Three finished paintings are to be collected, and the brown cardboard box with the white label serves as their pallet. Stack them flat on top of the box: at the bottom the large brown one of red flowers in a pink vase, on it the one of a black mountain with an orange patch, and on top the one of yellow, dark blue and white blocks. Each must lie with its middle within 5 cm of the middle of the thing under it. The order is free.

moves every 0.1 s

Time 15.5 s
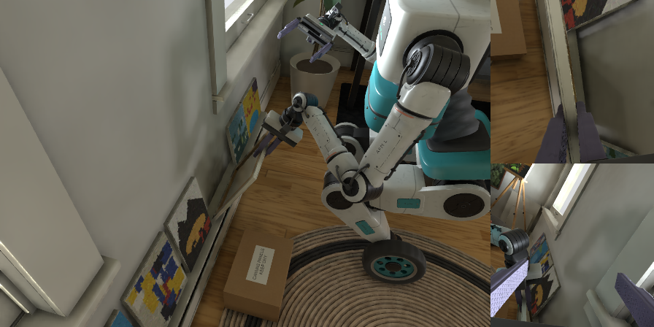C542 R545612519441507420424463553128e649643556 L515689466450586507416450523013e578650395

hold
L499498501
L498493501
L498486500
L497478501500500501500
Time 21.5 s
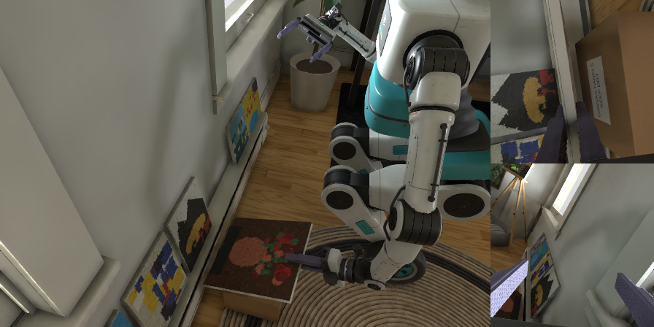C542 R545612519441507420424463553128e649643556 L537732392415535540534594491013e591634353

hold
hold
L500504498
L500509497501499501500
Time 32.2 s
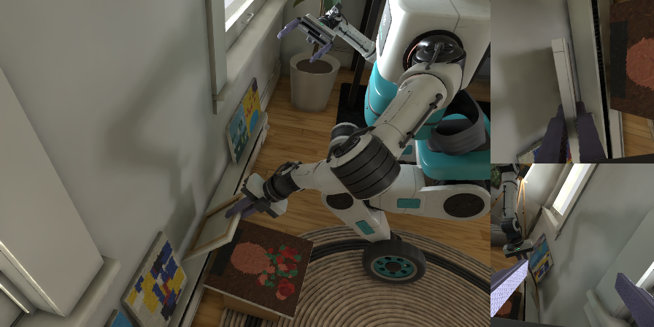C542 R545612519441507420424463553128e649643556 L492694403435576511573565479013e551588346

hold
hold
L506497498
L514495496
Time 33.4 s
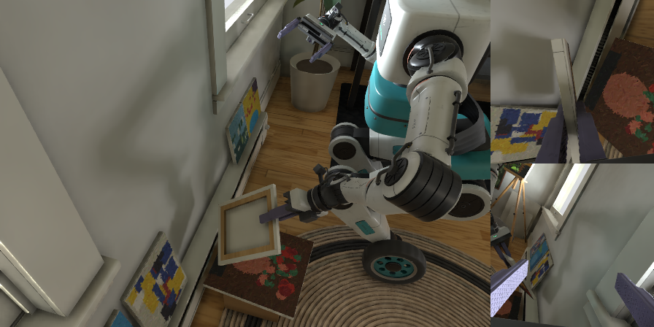C542 R545612519441507420424463553128e649643556 L518690397429568519570563535013e569588334

L514508497526480500500
L510508499526481500500
L508508499527481499500
L506509499528482499500
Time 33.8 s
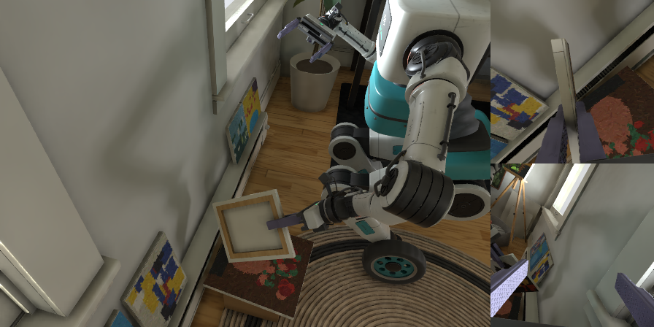C542 R545612519441507420424463553128e649643556 L522694396423560523554540574013e569593335

L505509499528483499500
L505509499528483499500
L504509499529484498500
L503509499529485498500
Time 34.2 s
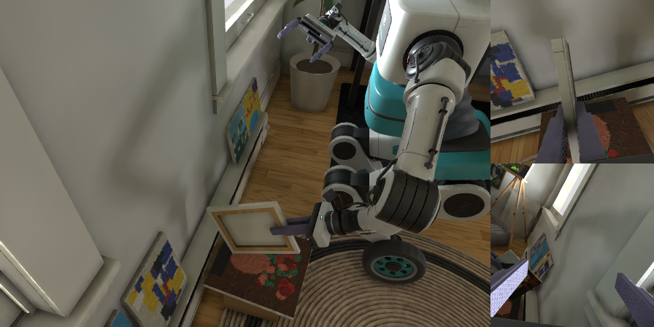C542 R545612519441507420424463553128e649643556 L524698396418550528533502594013e568600338

L503509499529486497500
L504511499530487496500e498518509
L505512499530487496500e498519510
L505513499530488495500e501520510
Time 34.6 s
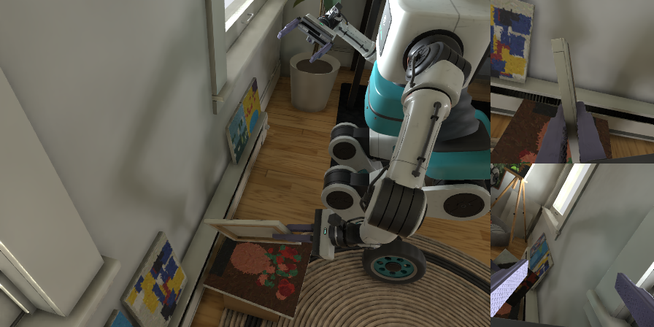C542 R545612519441507420424463553128e649643556 L526703395415541532514458590013e568608341

L505515499530489494500e503521510
L505518499530489493500e503521511
L506521499530490491500e504522512
L506522499530490490500e505523514
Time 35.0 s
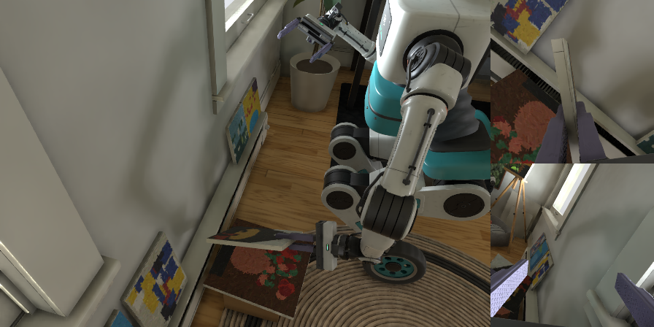C542 R545612519441507420424463553128e649643556 L528711395414535537495422562013e569617346

L506525499529490490500
L505528500528491489500
L504528500524492489500
L503525499519493490500
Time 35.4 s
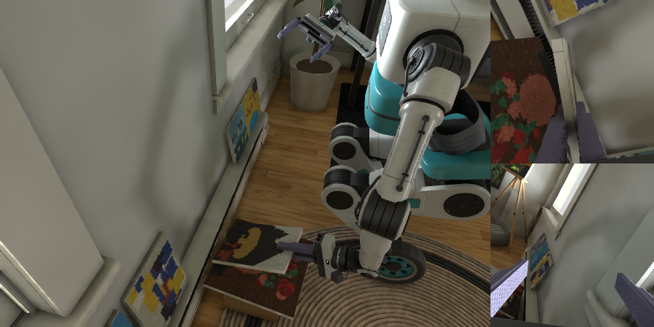C542 R545612519441507420424463553128e649643556 L530723395414533539476407526013e573628353

L502521499514494492500
L501517500510496494500
L500509500506498497500
L500502499502499499500
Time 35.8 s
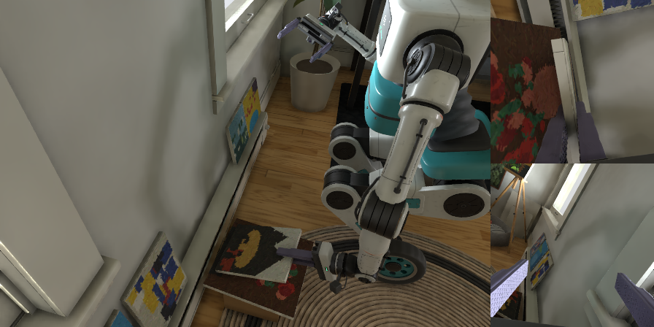C542 R545612519441507420424463553128e649643556 L531729395415534539468406513013e575633357

L500499500
hold
L499500500
L498505500500500500500
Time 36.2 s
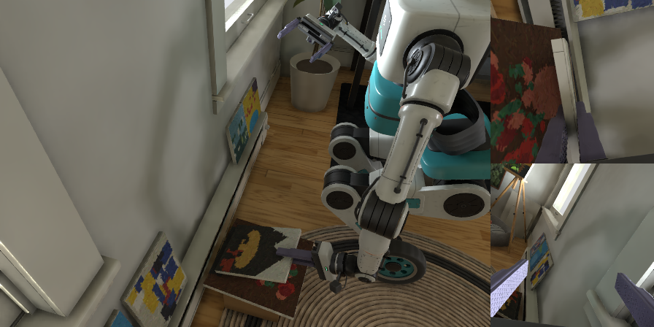C542 R545612519441507420424463553128e649643556 L530729395415535539467406513013e575632357

L498510501500500499500
L499510501
L499506500500500500539
L500503500
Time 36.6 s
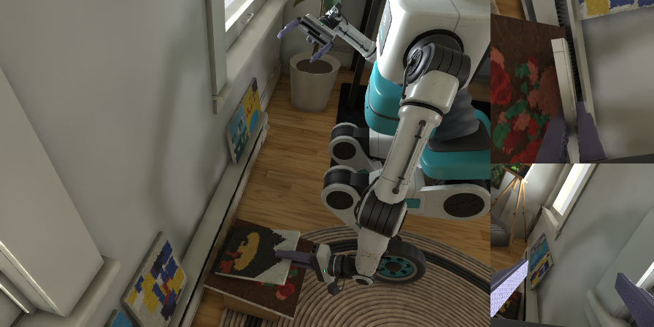C542 R545612519441507420424463553128e649643556 L530733395415535539467406513013e576635360

hold
hold
hold
L500500500
L500500500500500499500
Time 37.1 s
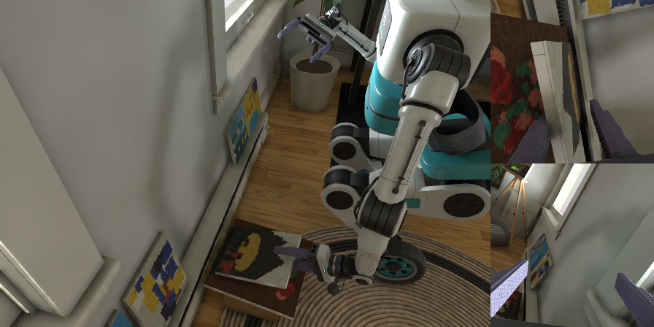C542 R545612519441507420424463553128e649643556 L530733395415536539467407513052e576635360

L501500499499500497500
L505500497497500494500
L511507495497500492500
L517514493497500491500
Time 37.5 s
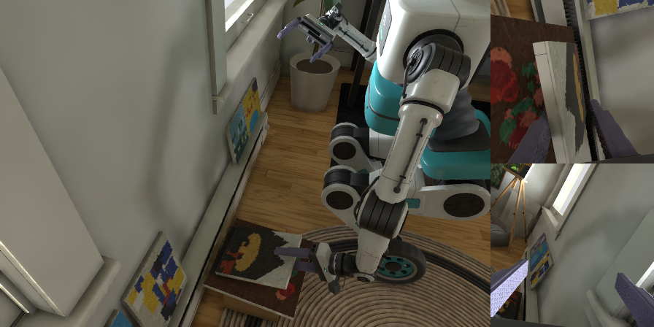C542 R545612519441507420424463553128e649643556 L532734394418543538459410515052e574632357

L520517491496501490500
L519516490496501490500
L516513492497500492500e497497498
L513509495498500493500
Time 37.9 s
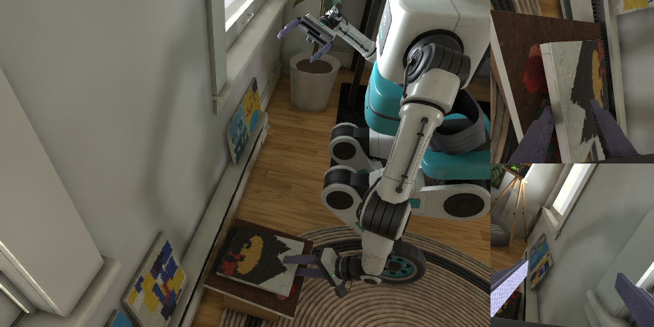C542 R545612519441507420424463553128e649643556 L540741390425556536448417520052e574631355

L508505497498500495500
L506503497499500497500
L509500495
L513497493
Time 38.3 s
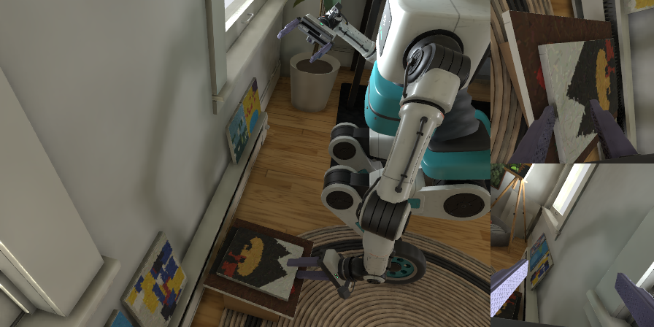C542 R545612519441507420424463553128e649643556 L544742389428560535444420521052e574630354

L510497495
hold
hold
hold
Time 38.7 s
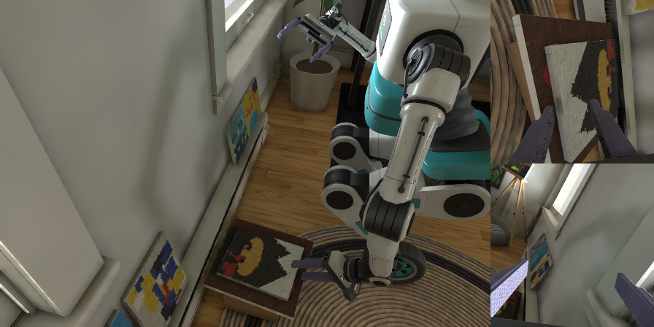C542 R545612519441507420424463553128e649643556 L546742387428560535444420521052e575629353

L501491499499499500500
L500481496498498499500
L490474492497497500500
L479471491497496501500
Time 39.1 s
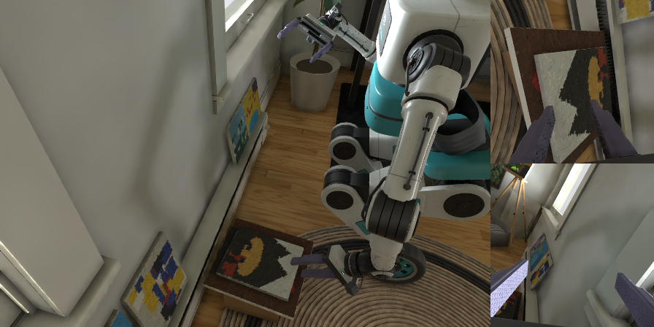C542 R545612519441507420424463553128e649643556 L544733385427562530442421522052e574623348

L468471490497496501500
L461472488497496501484
L457474488497496501500
L456476489497496501500e491475491
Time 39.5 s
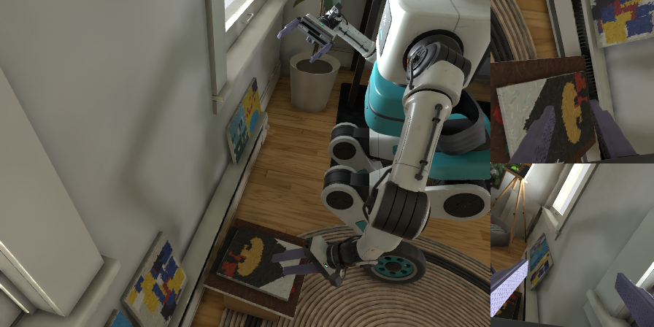C542 R545612519441507420424463553128e649643556 L527721380425562522442422522039e570610341

L456477490497496501500e492477493
L456477489497496501500e494479494
L456477489497496501500
L456476489498496501500
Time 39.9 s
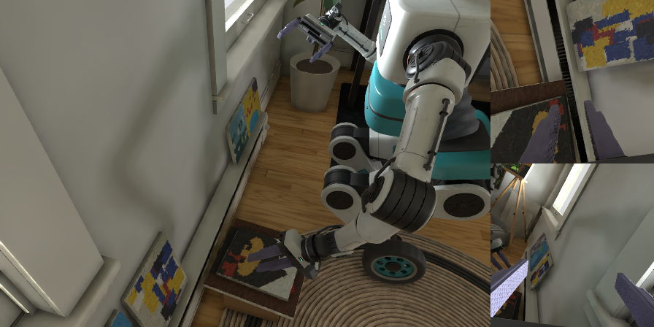C542 R545612519441507420424463553128e649643556 L508711375423562515441422522036e567601338

L457476489498497501500
L457475488497497501500
L457473488498497501500
L458472487498497501500
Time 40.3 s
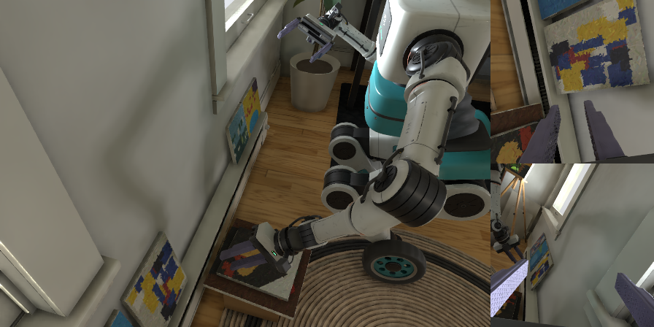C542 R545612519441507420424463553128e649643556 L489700370422562509441422522036e567594336

L459473486498497501500
L460472486499497501500
L460472485499497502500
L459473485499496502500
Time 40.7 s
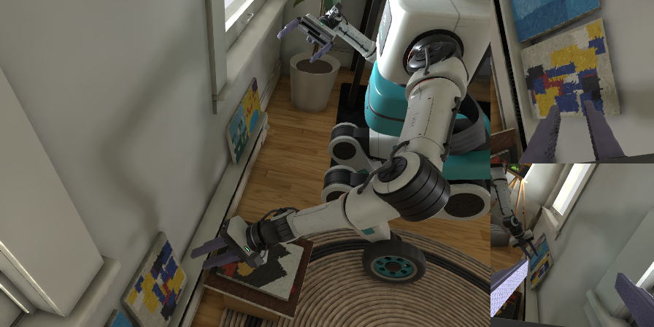C542 R545612519441507420424463553128e649643556 L471688363420560504442421521036e566590336

L458476486
L459480488500497501500
L463486491e482500510
L468493496500498500500
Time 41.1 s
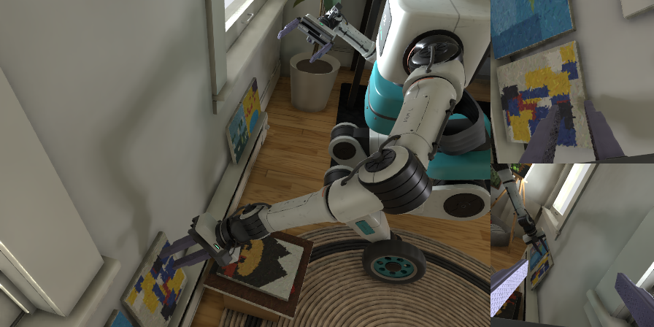C542 R545612519441507420424463553128e649643556 L454680359420559501442421519036e561589339

L474499499
L483505502501499499500
L491504502
L497501501
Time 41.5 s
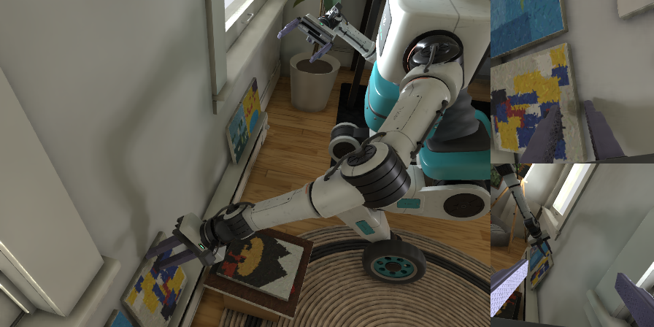C542 R545612519441507420424463553128e649643556 L447681359420560501441421517036e555590343

hold
hold
L495508502
L490515503
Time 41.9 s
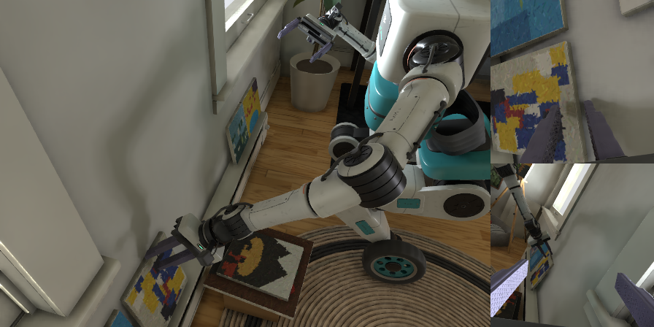C542 R545612519441507420424463553128e649643556 L446684360420560501441421517036e554592344

L493517503
L497513501
L499509500
L501505499
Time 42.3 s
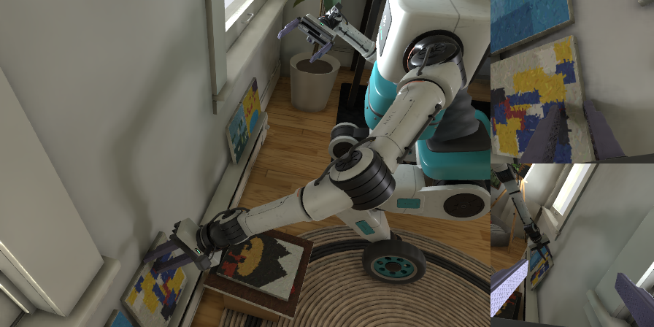C542 R546612519441507420424463553128e649643556 L444688360420560501441421517036e552597347

L506504498
L512502496
L517501495
L519501494
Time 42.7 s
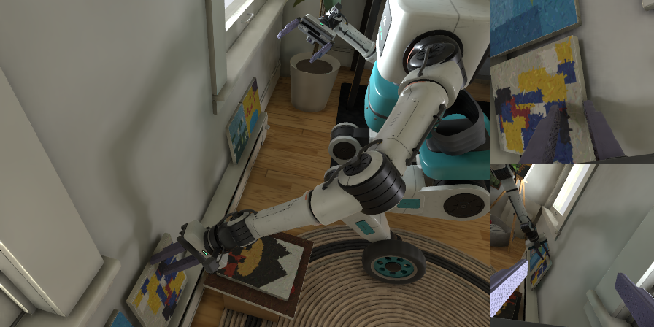C542 R545612519441507420424463553128e649644556 L450688359420560501441421517036e555596344

L521501493
L522502493
L522502493
L520502494
